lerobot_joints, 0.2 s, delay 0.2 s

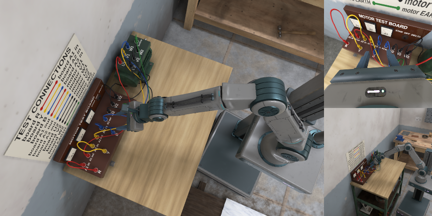R joints 87 35 23 91 -10 13 -7, 322 -655 187, 38 -60 -70, -84 -54 0, 50. Torso joints 497. Base. Camera 440 -411 1171, -25 -12 -96, -49 87 2
{"j1.pos": 87.3, "j2.pos": 34.7, "j3.pos": 23.3, "j4.pos": 90.6, "j5.pos": -10.0, "j6.pos": 12.7, "j7.pos": -6.8, "grip.pos": 46, "t1.pos": 497.0, "forward.pos": 0.0, "left.pos": 0.0, "turn_left.pos": 0.0}

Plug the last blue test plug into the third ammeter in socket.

{"j1.pos": 60.6, "j2.pos": 21.1, "j3.pos": -5.1, "j4.pos": 106.6, "j5.pos": -19.4, "j6.pos": 7.6, "j7.pos": 24.1, "grip.pos": 46, "t1.pos": 496.5, "forward.pos": 0.0, "left.pos": 0.0, "turn_left.pos": 0.0}
